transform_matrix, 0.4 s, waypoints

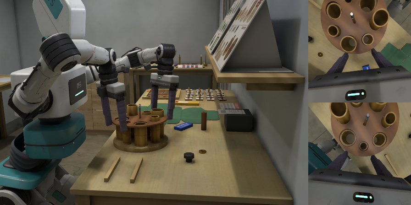R 313 -92 96, 9 8 -99, 70 -71 1, 93. L 472 63 99, -8 -8 -99, -70 72 0, 93. Base. Camera 579 -1248 458, -10 97 -23, 99 10 -2
right matrix: 0.707 0.702 0.087 0.313 0.697 -0.712 0.078 -0.092 0.116 0.006 -0.993 0.096; gripper: 0.093
left matrix: -0.714 -0.696 -0.082 0.472 -0.691 0.718 -0.082 0.063 0.116 -0.002 -0.993 0.099; gripper: 0.093
base: 0.000 0.000 0.000

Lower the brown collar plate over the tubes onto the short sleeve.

right matrix: 0.711 0.697 0.096 0.317 0.690 -0.717 0.095 -0.088 0.135 -0.001 -0.991 0.077; gripper: 0.092
left matrix: -0.712 -0.696 -0.092 0.468 -0.689 0.718 -0.097 0.058 0.133 -0.006 -0.991 0.078; gripper: 0.092
base: -0.001 0.000 0.000
